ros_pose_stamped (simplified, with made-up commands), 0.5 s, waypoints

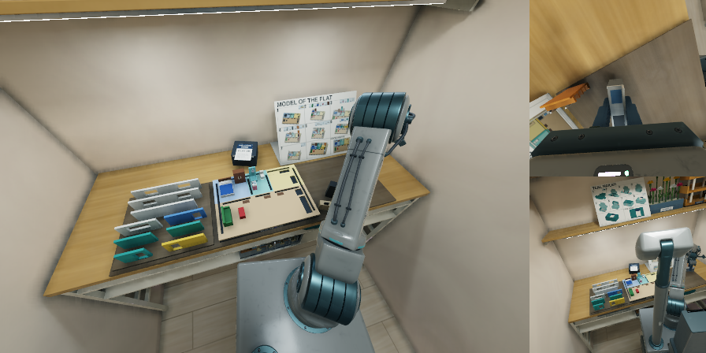R 531 -357 63, 0 0 -100, -98 22 0, 24. Base. Camera 1 143 645, 65 -6 -76, -9 -100 0
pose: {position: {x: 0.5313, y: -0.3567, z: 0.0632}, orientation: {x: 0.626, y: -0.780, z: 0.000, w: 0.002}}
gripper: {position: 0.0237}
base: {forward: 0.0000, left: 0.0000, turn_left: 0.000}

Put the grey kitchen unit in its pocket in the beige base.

pose: {position: {x: 0.4852, y: -0.2734, z: 0.1274}, orientation: {x: 0.802, y: -0.598, z: 0.003, w: 0.001}}
gripper: {position: 0.0153}
base: {forward: -0.0001, left: 0.0000, turn_left: -0.001}
